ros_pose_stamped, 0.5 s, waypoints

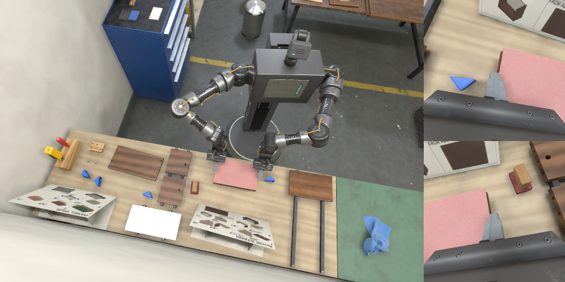R 515 -382 82, 59 -11 -80, -17 -99 1, 0. L 561 -111 83, 59 -9 -80, -17 -99 -1, 0. Base. Camera 954 -409 1518, -40 1 -92, -1 100 1
right_pose: {position: {x: 0.5146, y: -0.3824, z: 0.0820}, orientation: {x: 0.945, y: -0.079, z: 0.316, w: 0.034}}
right_gripper: {position: 0.0000}
left_pose: {position: {x: 0.5613, y: -0.1109, z: 0.0834}, orientation: {x: 0.945, y: -0.083, z: 0.316, w: 0.022}}
left_gripper: {position: 0.0000}
base: {forward: 0.0000, left: 0.0000, turn_left: 0.000}

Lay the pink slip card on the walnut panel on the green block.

right_pose: {position: {x: 0.5146, y: -0.3789, z: 0.0805}, orientation: {x: 0.944, y: -0.081, z: 0.318, w: 0.028}}
right_gripper: {position: 0.0001}
left_pose: {position: {x: 0.5595, y: -0.1146, z: 0.0807}, orientation: {x: 0.945, y: -0.084, z: 0.316, w: 0.028}}
left_gripper: {position: 0.0002}
